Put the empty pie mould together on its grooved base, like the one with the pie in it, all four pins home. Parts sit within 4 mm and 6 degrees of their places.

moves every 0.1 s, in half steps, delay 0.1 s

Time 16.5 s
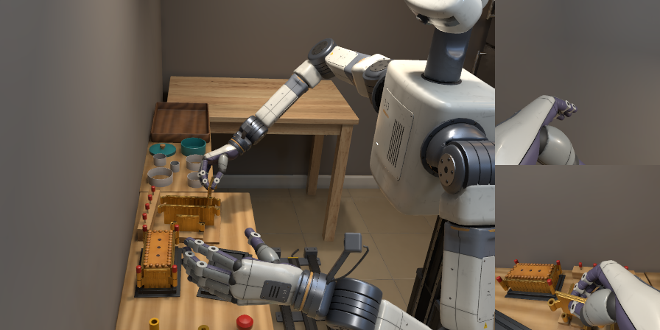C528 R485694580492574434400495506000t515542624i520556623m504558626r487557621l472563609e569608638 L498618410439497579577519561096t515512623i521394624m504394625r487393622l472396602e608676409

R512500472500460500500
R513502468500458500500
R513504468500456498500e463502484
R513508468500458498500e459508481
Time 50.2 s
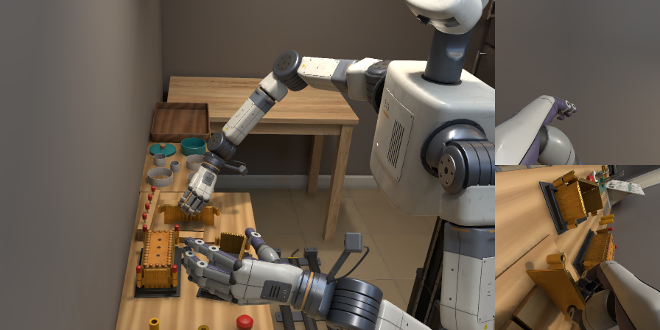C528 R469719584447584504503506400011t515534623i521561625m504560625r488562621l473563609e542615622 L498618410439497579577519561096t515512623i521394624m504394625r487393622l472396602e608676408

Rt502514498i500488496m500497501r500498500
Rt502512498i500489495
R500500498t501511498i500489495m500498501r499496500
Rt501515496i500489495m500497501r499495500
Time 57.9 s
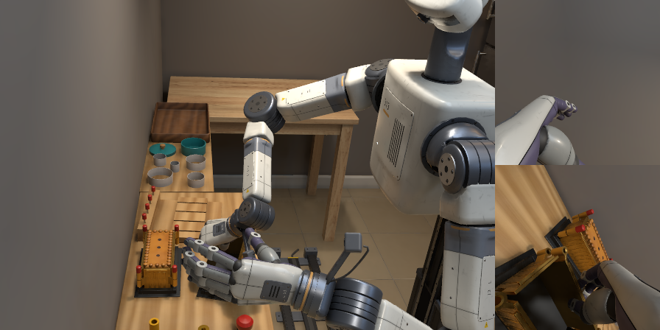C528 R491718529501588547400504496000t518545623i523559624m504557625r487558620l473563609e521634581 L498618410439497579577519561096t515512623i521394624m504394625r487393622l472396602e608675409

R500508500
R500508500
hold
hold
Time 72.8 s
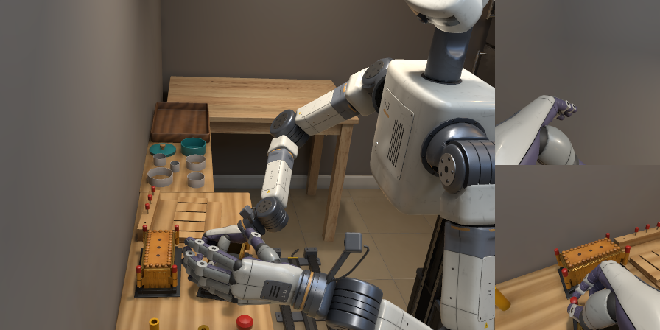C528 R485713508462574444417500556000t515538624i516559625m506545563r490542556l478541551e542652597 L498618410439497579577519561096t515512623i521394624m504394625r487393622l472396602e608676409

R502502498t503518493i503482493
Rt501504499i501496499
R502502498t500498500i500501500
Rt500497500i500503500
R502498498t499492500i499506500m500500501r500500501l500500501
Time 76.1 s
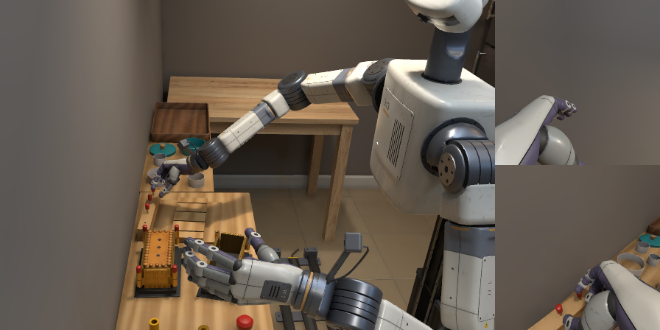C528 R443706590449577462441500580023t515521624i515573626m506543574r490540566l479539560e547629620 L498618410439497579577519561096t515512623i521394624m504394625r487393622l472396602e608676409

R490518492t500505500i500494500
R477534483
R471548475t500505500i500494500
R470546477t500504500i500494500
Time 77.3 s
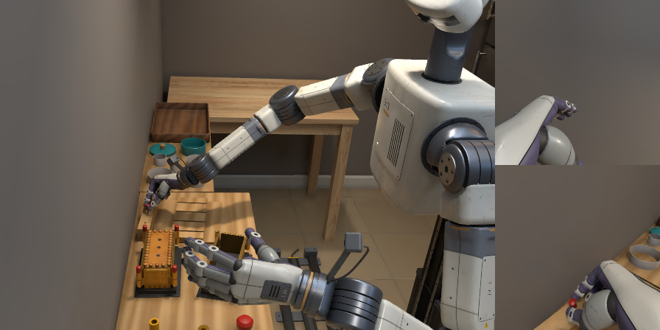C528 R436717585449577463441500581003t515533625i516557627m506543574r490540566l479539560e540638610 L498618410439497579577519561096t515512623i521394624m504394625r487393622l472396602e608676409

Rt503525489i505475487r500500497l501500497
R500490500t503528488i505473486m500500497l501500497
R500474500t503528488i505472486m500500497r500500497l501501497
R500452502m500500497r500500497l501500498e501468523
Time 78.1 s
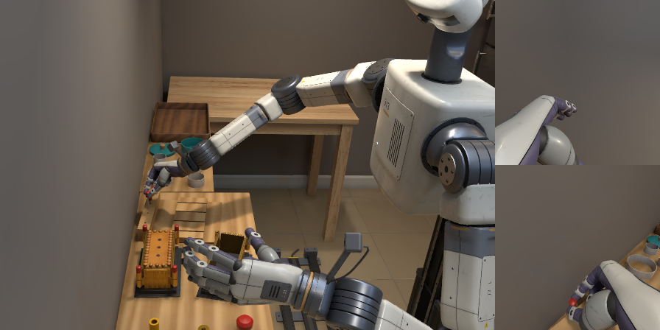C528 R437704584450578462440500580000t515534624i516555625m507544568r490540560l479540554e542631615 L498618410439497579577519560096t515512623i521394624m504394625r487393622l472396602e608676409

R557454437500470500500e527466537
R568466425498466502500m500500497l500501498e528472533
R573470418498462502500r499501498
R573472418498462502500
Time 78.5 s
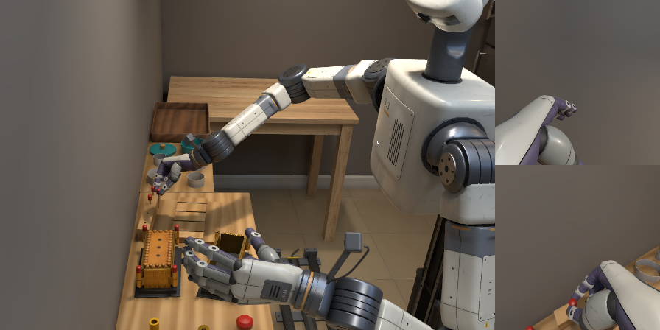C528 R448695571457577453425500567000t515534624i516555625m507544565r490541557l478541552e547625622 L498618410439497579577519560096t515512623i521394624m504394625r487393622l472396602e608675409

R573474418498462502500m500501498r500501499l500501499
R574482416498462502500
R574492416498460502500r500502499
R574500416498460500500e505496505
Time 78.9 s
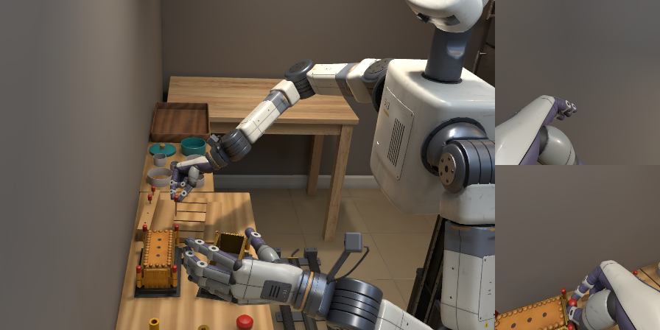C528 R464690555470576443411499545001t515534624i516555625m507545563r490542556l478542551e552622627 L498618410439497579577519560096t515512623i521394624m504394625r487393622l472396602e608675409

R574504416498460500500e498498500
R572506415498462500500e495502497
R574508414498462500500e492508492
R574508414496462501500e488510489
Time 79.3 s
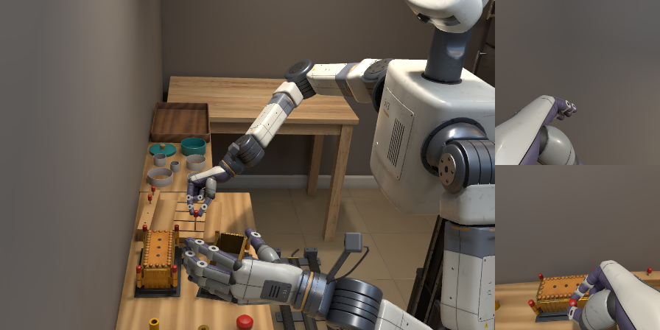C528 R479691538486576436402499521001t515534624i516555625m507545562r490543556l478542551e552622627 L498618410439497579577519561096t515512623i521394624m504394625r487393622l472396602e608676409

R572508413496460501500e483512484
R572510415498460500500
R572512415498462500500
R569514421498464500500
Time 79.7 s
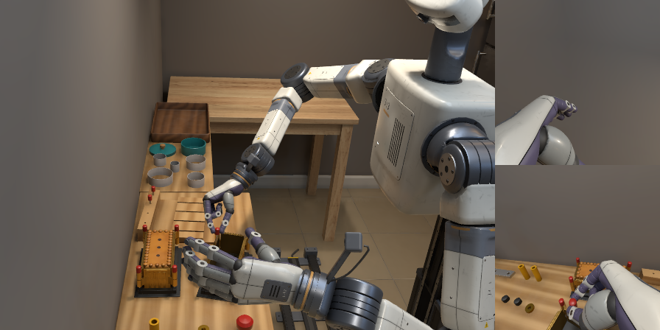C528 R494693521503574433400499494001t515534624i516555625m507545562r490543556l478542551e549625624 L498618410439497579577519560096t515512623i521394624m504394625r487393622l472396602e608675409

R561514427498468500500
R547516445498476500500
R531522462498484500500
R516522481500490500500
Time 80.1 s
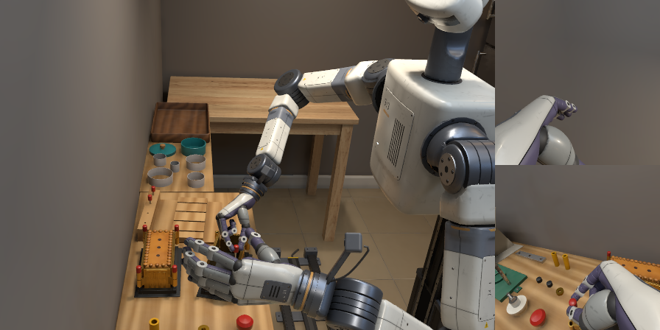C528 R505696508517573434403499475001t515534624i516555625m507545562r490543556l478542551e544628619 L498618410439497579577519561096t515512623i521394624m504394625r487393622l472396602e608675409

R508514493
hold
R500500500
hold
hold
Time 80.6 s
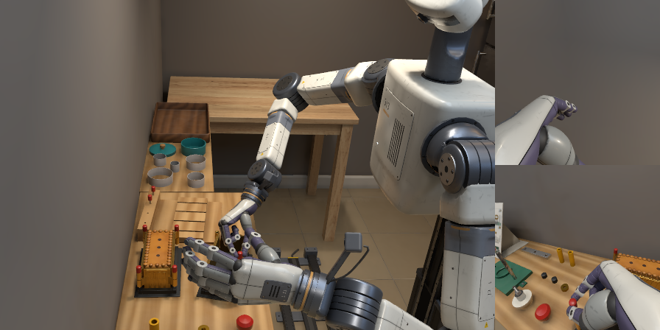C528 R507698506518574435404499472001t515534624i516555625m507545562r490543556l478542551e543630617 L498618410439497579577519561096t515512623i521394624m504394625r487393622l472396602e608675409

hold
R498502498500500498500
R497504497505500497500
R497506495507500495500e474482486
R495506495510500494500
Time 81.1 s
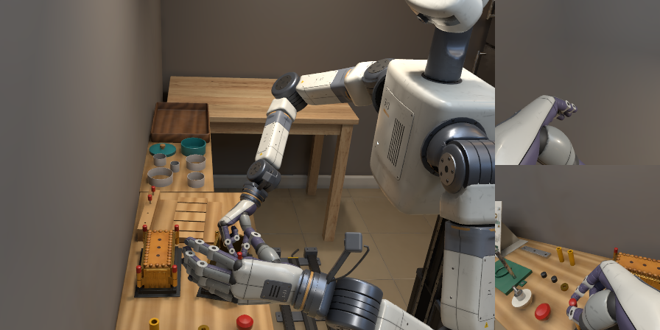C528 R507699506519574436404501472001t515534624i516555625m507545562r490543556l478542551e542630616 L498618410439497579577519561096t515512623i521394624m504394625r487393622l472396602e608675409

R495508495
R497510497
R500514500
R502512500
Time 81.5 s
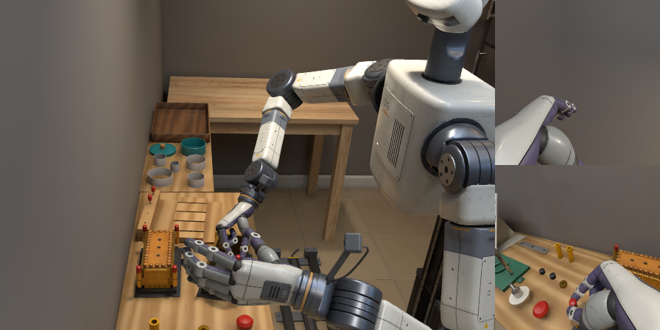C528 R506701505521576439404504472001t515534624i516555625m507545562r490543556l478542551e538627614 L498618410439497579577519561096t515512623i521394624m504394625r487393622l472396602e608676409

R502512500
R500512500
R500514500
R500514500
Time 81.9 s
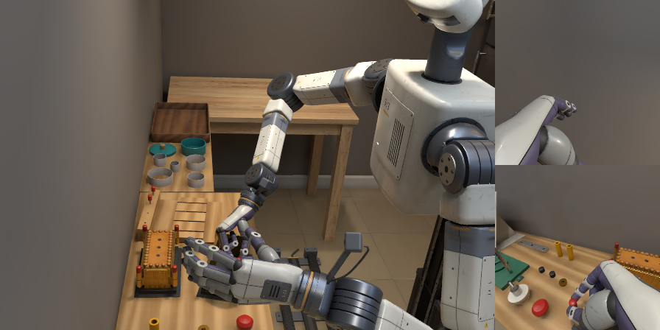C528 R506703505521576439404504472001t515534624i516555625m507545562r490543556l478542551e539629613 L498618410439497579577519561096t515512623i521394624m504394625r487393622l472396602e608676409

R500512500
R500512500
R500512500
R500512500
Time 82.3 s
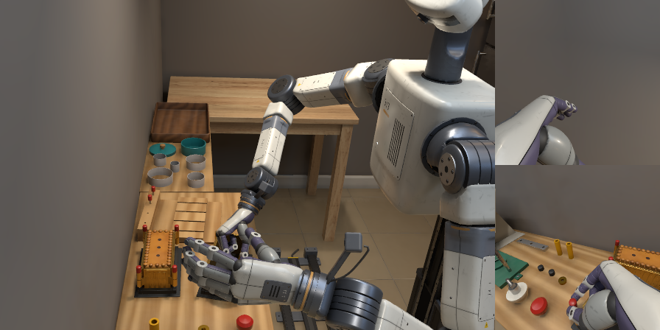C528 R506706505521576439404504472001t515534624i516555625m507545562r490543556l478542551e539631613 L498618410439497579577519561096t515512623i521394624m504394625r487393622l472396602e608676409

R498512500
R500512500
R500512500
R502512500
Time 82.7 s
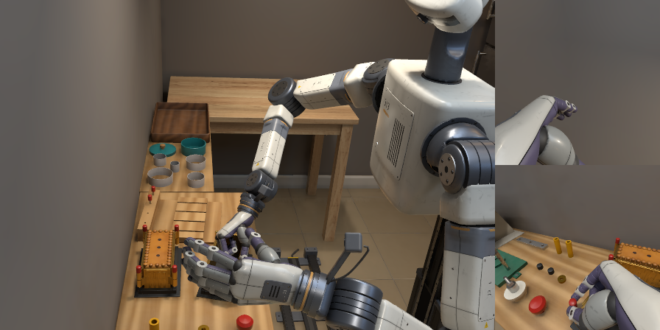C528 R506708505521576439404504472001t515534624i516555625m507545562r490543556l478542551e540633612 L498618410439497579577519561096t515512623i521394624m504394625r487393622l472396602e608676409

R502512500
R500512500
R500512500
R500512500
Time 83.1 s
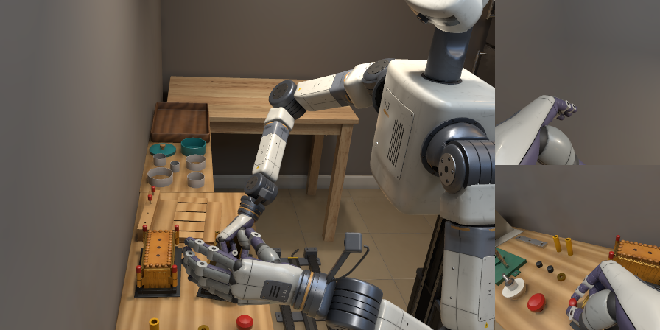C528 R506710505521576439404504472001t515534624i516555625m507545562r490543556l478542551e540635612 L498618410439497579577519561096t515512623i521394624m504394625r487393622l472396602e608676409

R500510500
R500510500
R500510500
R500510500
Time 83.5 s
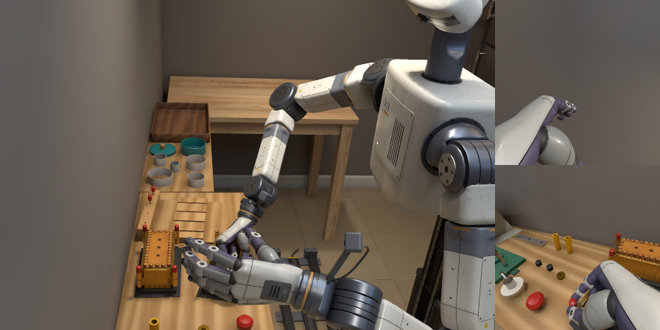C528 R506712505521576439404504472001t515534624i516555625m507545562r490543556l478542551e541636611 L498618410439497579577519561096t515512623i521394624m504394625r487393622l472396602e608676409

R500506500
R500504500
hold
hold
R502502500t502515495i502486494
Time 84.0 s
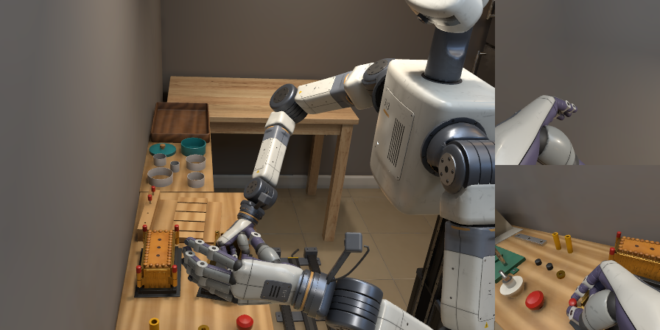C528 R506713505521576438404504472001t515534624i516555625m507545562r490543556l478542551e541637611 L498618410439497579577519561096t515512623i521394624m504394625r487393622l472396602e608676409

Rt500501500i500499500
Rt500498500i500502500
R500500500t500496500i500504500
R500496500t500490499i499512499m500500502r500499502l500499501
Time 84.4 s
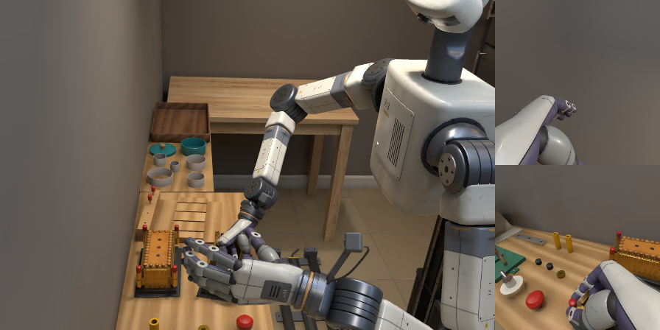C528 R507713505521576439404504472003t515532625i516557626m507545562r490543556l478542551e541637611 L498618410439497579577519561096t515512623i521394624m504394625r487393622l472396602e608676409

R500488500t500484500i499518499m500499507r500496503l501497503
R500474500t500491500i499513500m500499505r500499505l500499504
R499460504i500506500m500499507r500499504l500499503e488466510
R490448516500506500500m500500506r500500507l501499506
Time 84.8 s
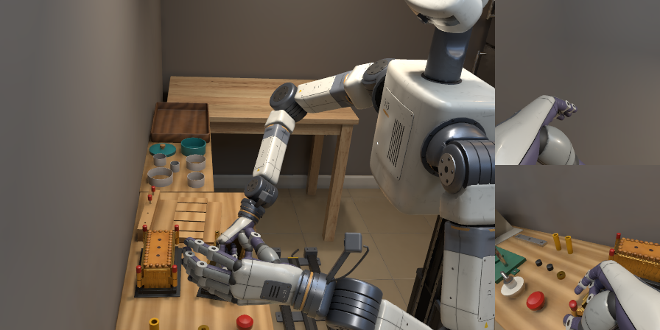C528 R507711505521576439404504472024t515519624i515573625m507544568r490540559l478540553e541636612 L498618410439497579577519561096t515512623i521394624m504394625r487393622l472396602e608676409

R478442536500512500500t500501500r500499505
R464460564500522500500r500500504
R449478585502530500500
R444494596502534500500r500500501
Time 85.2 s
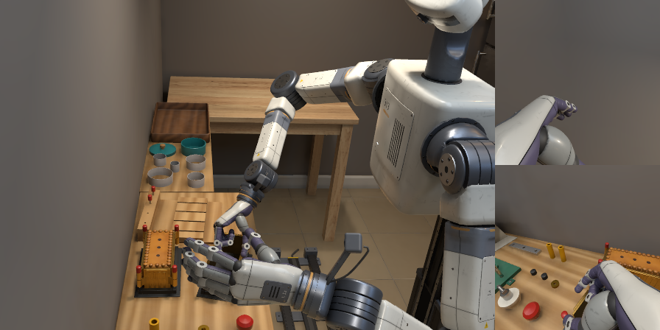C528 R502701512516576437402504479023t515520624i515573625m507544573r490540565l479539559e542628617 L498618410439496579577519561096t515512623i521394624m504394625r487393622l472396602e608675409

R440496597500534502500m500500501e539484535
R440498597500534502500
R438498595500534502500
R440500595502536500500
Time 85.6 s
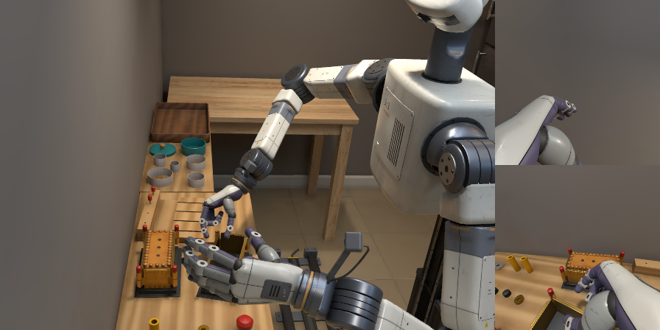C528 R490700530501576436400503502023t515520624i515573625m507544574r490540566l479539559e550625625 L498618410439497579577519560096t515512623i521394624m504394625r487393622l472396602e608675409

R440502597502536500500
R442500596502534500500
R440502595502534500500e512490511
R441502593502534502500e507490508
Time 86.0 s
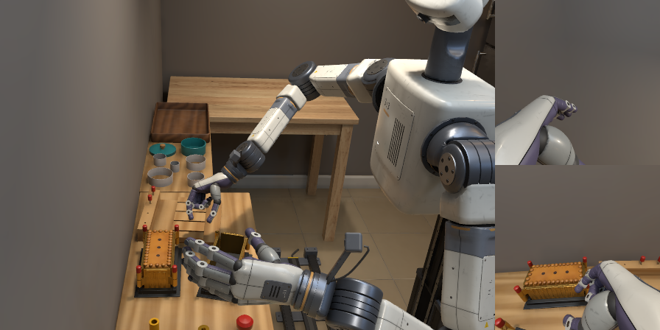C528 R478700549486577438403503526023t515520624i515573625m507544574r490540566l479539559e556624628 L498618410439497579577519561096t515512623i521394624m504394625r487393622l472396602e608675409

R438502595502536502500
R440502595502536500500
R440504595502536500500
R441506593502534500500
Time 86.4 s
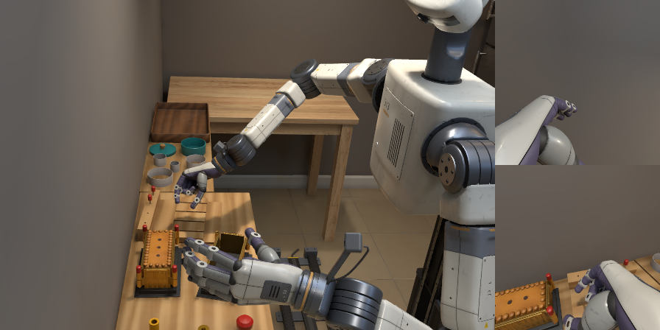C528 R465701568471577444412502548023t515520624i515573625m507544574r490540566l479539559e556623629 L498618410439497579577519561096t515512623i521394624m504394625r487393622l472396602e608676409

R439506593502534500500
R441506593502534500500
R441506592502534500500e479506485
R448510581502532500500e475506482
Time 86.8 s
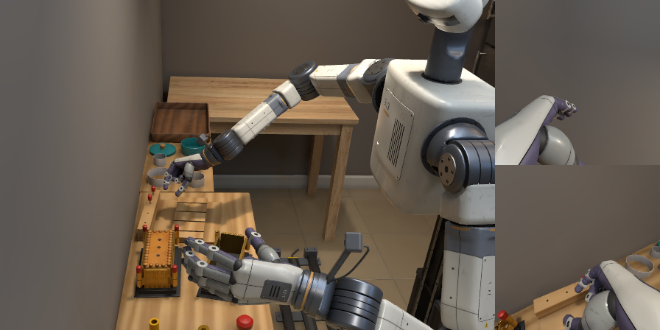C528 R453702587459578453425501567023t515520624i515573625m507544574r490540566l479539559e555624628 L498618410439497579577519561096t515512623i521394624m504394625r487393622l472396602e608676409

R454512568502526500500e476510480
R468518550502520500500e482516482
R478520534500512500500e485516484
R491516514500506500500e492512490
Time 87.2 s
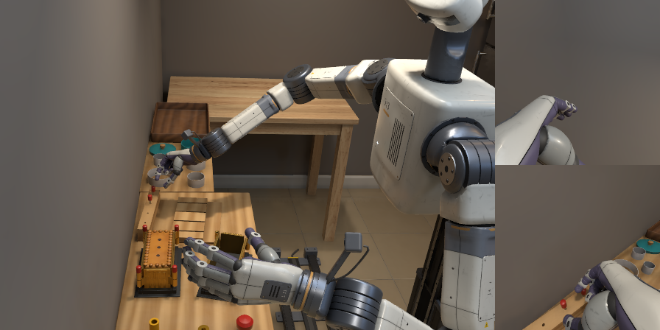C528 R444704602451578461439500579023t515520624i515573625m507544574r490540566l479539559e550626624 L498618410439497579577519561096t515512623i521394624m504394625r487393622l472396602e608675409

R497508505e497506495
Re498504498
hold
hold
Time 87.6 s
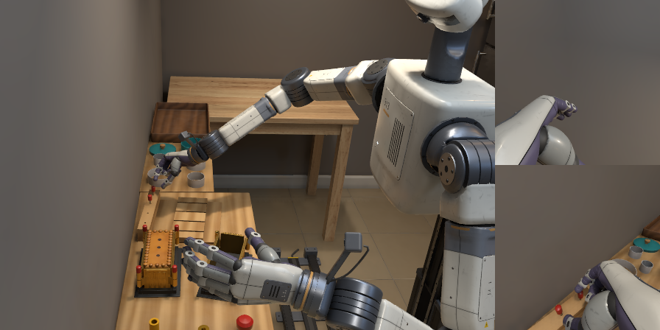C528 R443706604450578463441500581023t515520624i515573625m507544574r490540566l479539559e549628623 L498618410439497579577519560096t515512623i521394624m504394625r487393622l472396602e608675409

R490516490t500505500i500496500
R480534481500500502500
R471546475i500496500
R470546479t500504500i500496500
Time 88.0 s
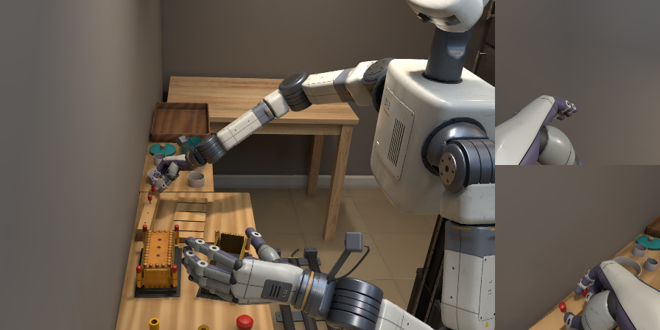C528 R440711601449578462441500580017t515524624i515570625m507544574r490540566l479539559e547630620 L498618410439497579577519561096t515512623i521394624m504394625r487393622l472396602e608675409

R477536483i500496500
R486524489t500504500i500496500
R493508496t500504500i500496500
Rt500504500i500496500e493496496
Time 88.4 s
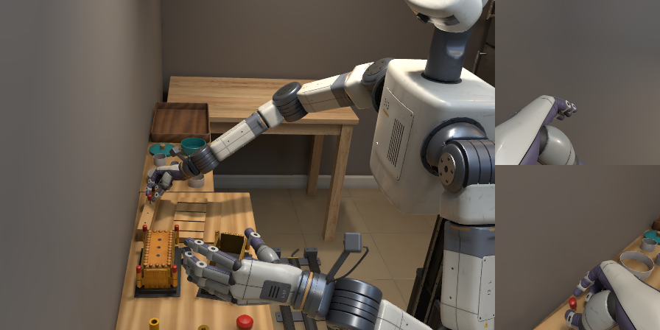C528 R436717598449578462441500581011t515528624i515566625m507544574r490540566l479539559e543636613 L498618410439497579577519561096t515512623i521394624m504394625r487393622l472396602e608675409

Rt500504500i500496500
Rt500504500i500496500
Rt500504500i500496500
Rt500504500i501496500
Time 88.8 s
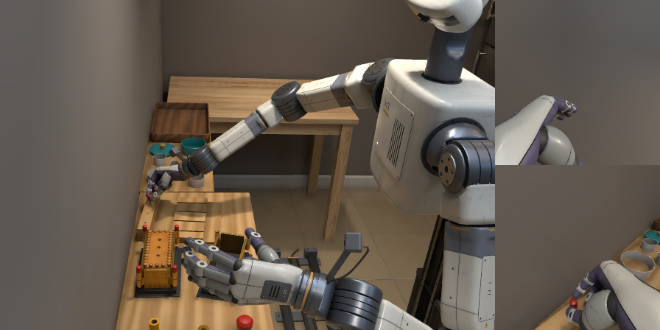C528 R436717598449577463441500581004t515533624i516561625m507544574r490540566l479539559e542636613 L498618410439497579577519561096t515512623i521394624m504394625r487393622l472396602e608676409

Rt500504500i501495500
R500492500t500505498i501495498
R500476500t501515494i502485494m500500497r500500498l500501498
R500454500t503525489i504476488r500500497l500500497
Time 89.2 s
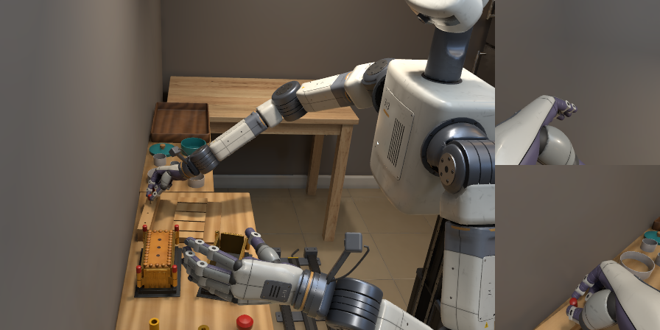C528 R436716598449578463441500581001t515535624i516559625m507544574r490540566l479539559e542636613 L498618410439497579577519561096t515512623i521394624m504394625r487393622l472396602e608675409

R500436500t503527488i505475488m500500497l501500497
R510428494500498500500t503526489m500500497r500500497l501500497
R529434482500494500500m500500497r500500497
R552450466500490500500m500500497l500500498e534464542
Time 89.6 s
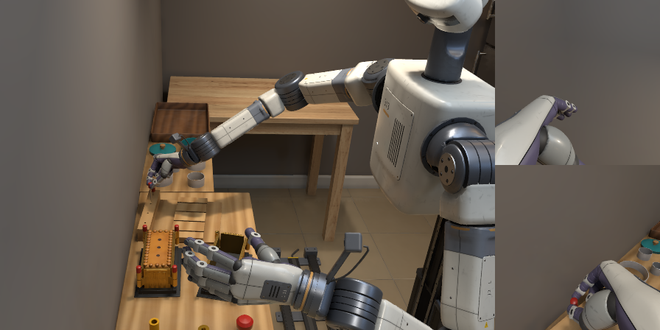C528 R437704598449578462440500580000t515536624i516558625m507544570r490540562l479539555e544629619 L498618410439497579577519560096t515512623i521394624m504394625r487393622l472396602e608675409

R574468453500486500500m500500497r500500497l500500498e542468542
R588482446500482500500
R592488442500482500500m500500497r500501497l500501498
R592490442500482500500
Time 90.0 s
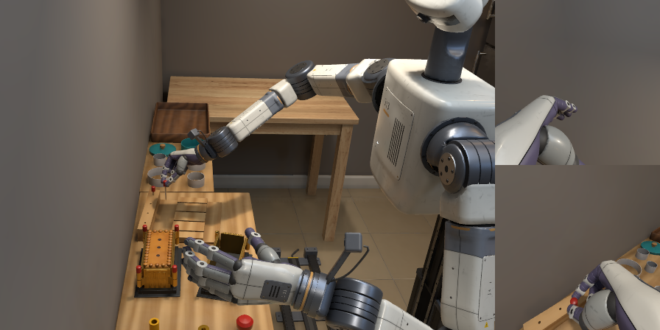C528 R452698588453578458433499574000t515536624i516558625m507544567r490540559l479539553e552623627 L498618410439497579577519560096t515512623i521394624m504394625r487393622l472396602e608675409

R593490440500482500500m500500497
R593492441500480498500m500500497r499501498l500501499
R593494441500480498500
R591494442500480500500e527484516
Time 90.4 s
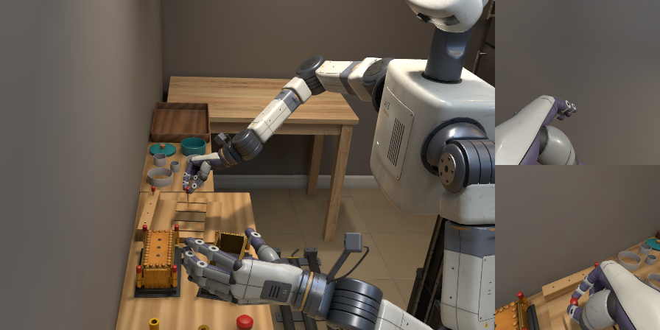C528 R470696577459578453424499565000t515536624i516558625m507544563r490541557l479541552e561620632 L498618410439497579577519560096t515512623i521394624m504394625r487393622l472396602e608675409

R592496442500482500500
R593496441498482500500m500501500r500502499l500501500
R593498441498482500500
R593498440500480500500
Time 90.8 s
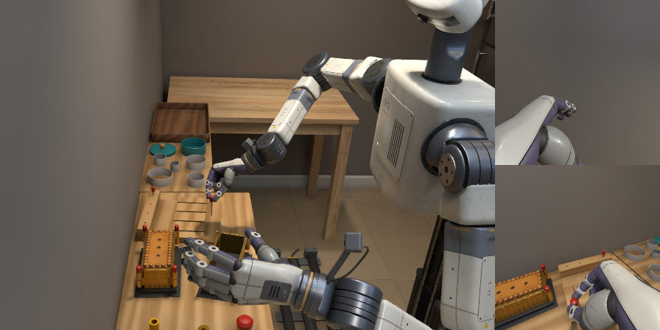C528 R489695565465578448417499556000t515536624i516558625m507545563r490543556l478541551e566618635 L498618410439497579577519560096t515512623i521394624m504394625r487393622l472396602e608676409

R592498442500480500500
R586500445500482498500
R576504451500486500500
R558512461500488500500
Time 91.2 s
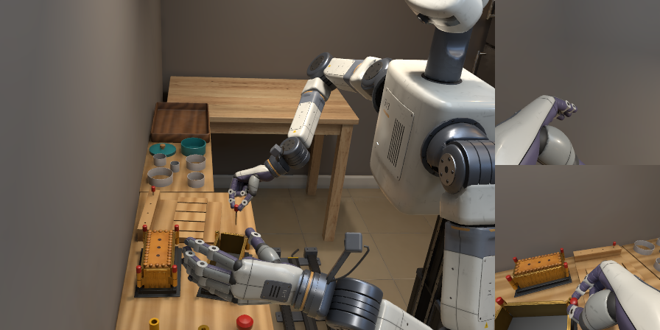C528 R507694554472578445411499545000t515536624i516558625m507545563r490543556l478542551e570619636 L498618410439497579577519560096t515512623i521394624m504394625r487393622l472396602e608676409

R541520472500490500500
R524520485e493510494
hold
hold
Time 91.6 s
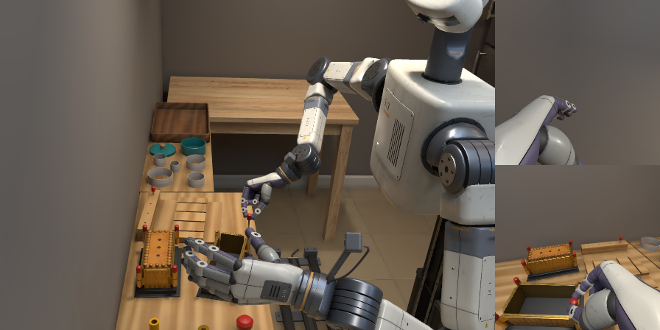C528 R514698549474579444409499540000t515536624i516558625m507545563r490543556l478542551e570622635 L498618410439497579577519560096t515512623i521394624m504394625r487393622l472396602e608676409

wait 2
R500500500
R502504498500500502500
R507506497501500504500
R509508498503500507500
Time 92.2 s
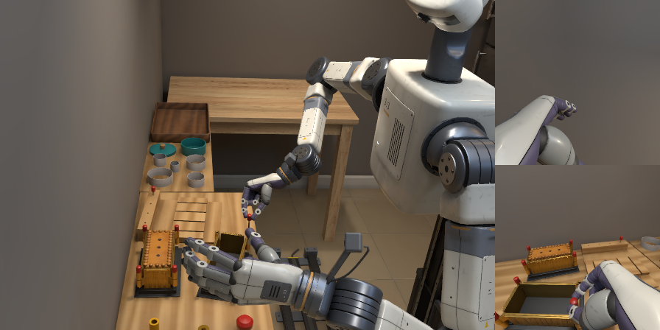C528 R514698549474578444409499540000t515536624i516558625m507545563r490543556l478542551e570622635 L498618410439497579577519561096t515512623i521394624m504394625r487393622l472396602e608675409

R509508498503500507500
R506512499
R502512500502500502500
R500512502
